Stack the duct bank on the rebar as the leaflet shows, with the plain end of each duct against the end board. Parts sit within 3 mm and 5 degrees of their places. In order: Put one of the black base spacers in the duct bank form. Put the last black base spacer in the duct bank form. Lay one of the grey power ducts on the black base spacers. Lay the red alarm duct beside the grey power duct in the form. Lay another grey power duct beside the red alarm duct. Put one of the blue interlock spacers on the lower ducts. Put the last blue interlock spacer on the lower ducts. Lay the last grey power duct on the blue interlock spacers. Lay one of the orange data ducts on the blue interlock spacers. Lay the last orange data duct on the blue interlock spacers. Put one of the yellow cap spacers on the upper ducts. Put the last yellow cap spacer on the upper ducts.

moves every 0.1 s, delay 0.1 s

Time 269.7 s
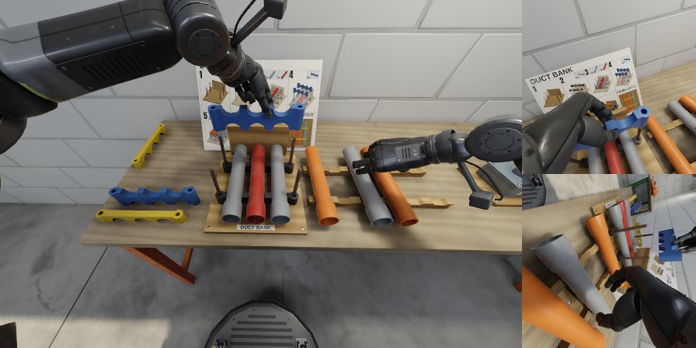C549 R577592331510581557401511501049t515515625i524579626m506579625r490540566l479539560e636555240 L505557346543590498498499400013t514468626i521440626m504440625r490460566l479461560e411527291 E501539

hold
L499500498501499500500
hold
hold
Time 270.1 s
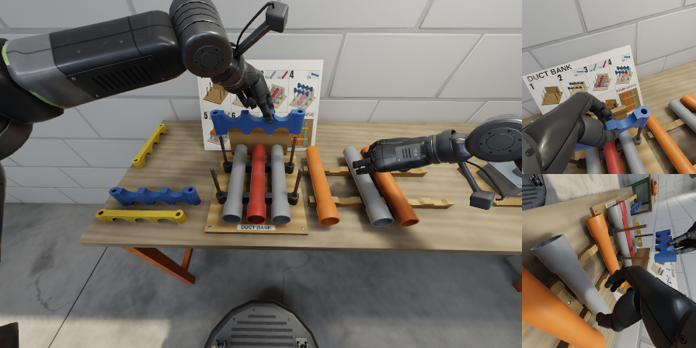C549 R577592331510581557401512501049t515515625i524579626m506579625r490540566l479539560e636555240 L505560346543590499499500400013t514468626i521440626m504440625r490460566l479461560e411528291 E501539

hold
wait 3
R497499500 L497498499
hold
hold
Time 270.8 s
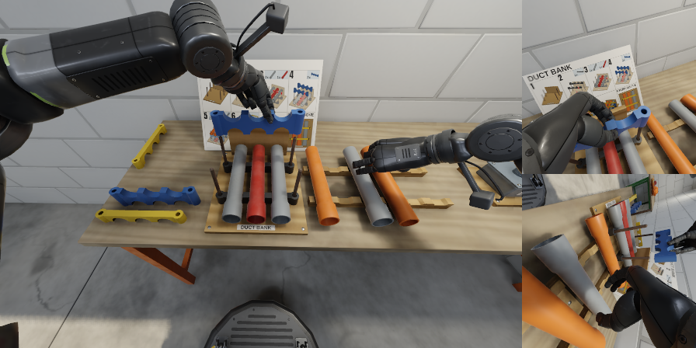C549 R577592331510581557401512501049t515515625i524579626m506579625r490540566l479539560e636555241 L505560346543590500499500400013t514468626i521440626m504440625r490460566l479461560e411528291 E501539

R499498499
hold
hold
L499501499498501500500
L499503499497501501500
